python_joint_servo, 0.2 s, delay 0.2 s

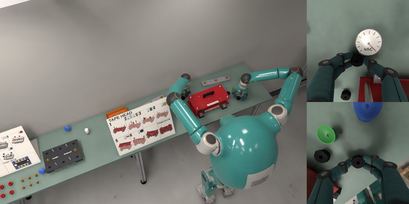R joints 89 78 -92 121 -92 68 16, 388 -264 883, 0 0 -100, -69 -72 0, 23, tips 0 -22 145, 12 19 146, -12 18 146. L joints 106 38 -108 72 -69 64 -41, 556 118 883, 1 1 -100, 2 -100 -1, 22, tips 0 20 145, 12 -20 147, -12 -20 146. Torso joints 475. Base. Camera -490 720 2639, 52 -18 -83, -38 -93 -4
right.servo_j([1.558, 1.360, -1.600, 2.106, -1.610, 1.190, 0.274])
right.gripper.move(0.023)
right.move_thumb(0.000, -0.022, 0.145)
right.move_index(0.012, 0.019, 0.146)
right.move_middle(-0.012, 0.018, 0.146)
left.servo_j([1.850, 0.669, -1.882, 1.256, -1.201, 1.124, -0.712])
left.gripper.move(0.022)
left.move_thumb(0.000, 0.020, 0.145)
left.move_index(0.012, -0.020, 0.147)
left.move_middle(-0.012, -0.020, 0.146)
torso.move(0.475)
base.move(0.000, 0.000, 0.000)

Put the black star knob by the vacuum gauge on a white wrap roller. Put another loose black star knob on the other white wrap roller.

right.servo_j([1.635, 1.411, -1.534, 2.128, -1.503, 1.281, -0.195])
right.gripper.move(0.007)
right.move_thumb(0.000, -0.003, 0.138)
right.move_index(0.012, 0.005, 0.141)
right.move_middle(-0.012, 0.005, 0.141)
left.servo_j([1.984, 0.710, -1.932, 1.295, -1.094, 1.162, -0.234])
left.gripper.move(0.007)
left.move_thumb(0.000, 0.001, 0.138)
left.move_index(0.012, -0.005, 0.141)
left.move_middle(-0.012, -0.006, 0.141)
torso.move(0.474)
